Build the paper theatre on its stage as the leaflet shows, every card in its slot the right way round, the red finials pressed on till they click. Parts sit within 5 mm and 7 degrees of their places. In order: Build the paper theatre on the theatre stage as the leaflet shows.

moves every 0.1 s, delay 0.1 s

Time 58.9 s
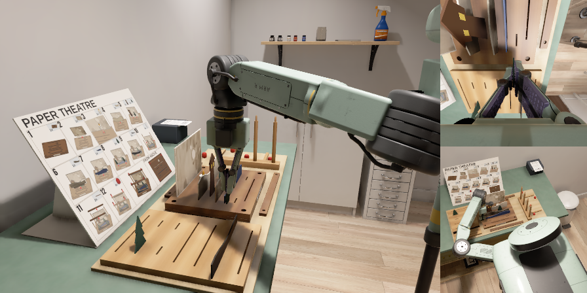C518 R506578428500600499596500473002e561529357

R510509526
R504509513
R501505505
hold
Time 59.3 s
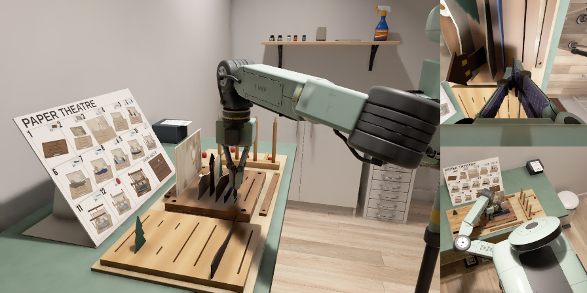C518 R509581435500600500596500473002e558529360

hold
hold
R500504500
R500508500
R500510500
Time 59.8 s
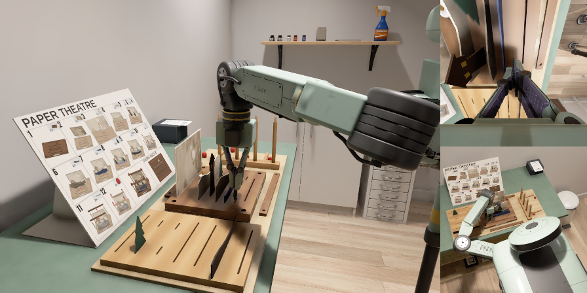C518 R509583435500600500596500473002e558530359

R500509500
R500509500
R500508500
hold
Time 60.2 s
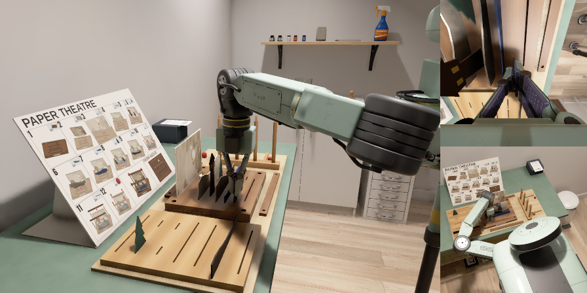C518 R509586435500600500596500473002e557532359

R500501500
hold
hold
R500500500500500500514
R500500500500500500504
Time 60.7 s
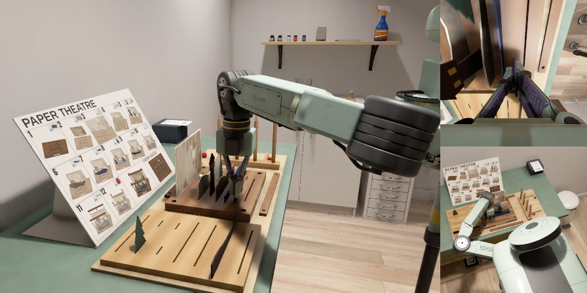C518 R509587435500600500596500473002e557532359

R500495500
R500487500
R500475500
R500464499
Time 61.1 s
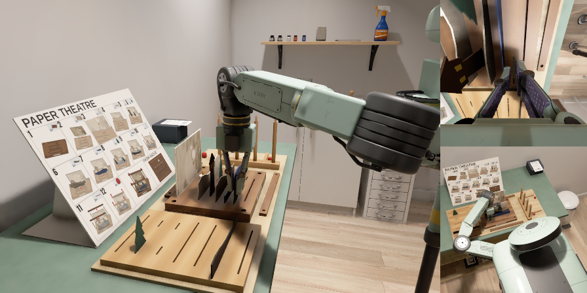C518 R509582435500600500596500473010e558530359

R498459498
R495465495
R487476489
R476489479
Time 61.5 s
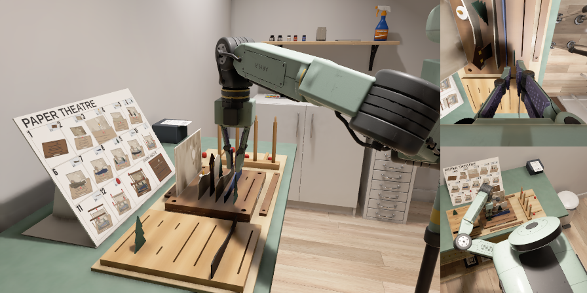C518 R506567433500600500596500473010e559524361

R466497470
R461501465
R460502464
R459502463
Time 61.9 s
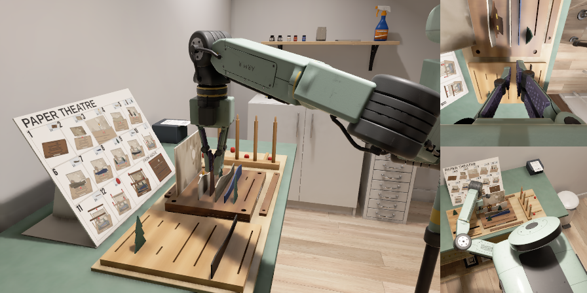C518 R491566419501600501596500473010e558527361

R459503464
R458503463
R458502463
R458502463
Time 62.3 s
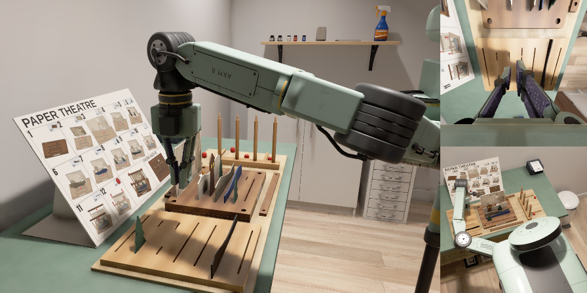C518 R475567403501600501596499473010e553529364

R463504467
R468507471
R477516480
R487529489
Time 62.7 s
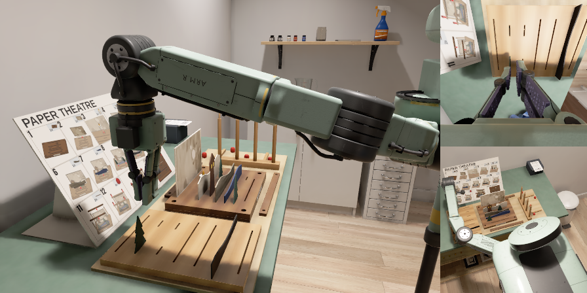C518 R462570391501600501596499473010e546531370

R494538495
R498538498
R500532500
R500523501
